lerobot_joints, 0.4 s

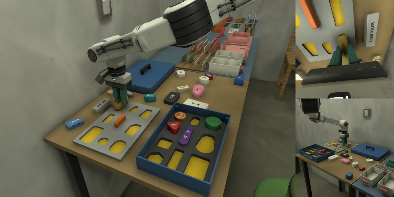R joints -58 72 104 64 -79 -69 79, 843 188 42, 0 0 -100, 100 0 0, 22. Torso joints 533. Base. Camera 392 769 488, 42 -74 -52, -89 -46 -5
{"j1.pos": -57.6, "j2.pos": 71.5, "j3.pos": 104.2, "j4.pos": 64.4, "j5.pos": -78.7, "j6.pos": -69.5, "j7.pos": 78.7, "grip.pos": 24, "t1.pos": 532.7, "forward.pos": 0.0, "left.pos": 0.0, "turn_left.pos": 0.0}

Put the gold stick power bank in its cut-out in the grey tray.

{"j1.pos": -57.1, "j2.pos": 70.1, "j3.pos": 104.3, "j4.pos": 62.6, "j5.pos": -78.0, "j6.pos": -68.5, "j7.pos": 79.5, "grip.pos": 13, "t1.pos": 532.8, "forward.pos": 0.0, "left.pos": 0.0, "turn_left.pos": 0.0}
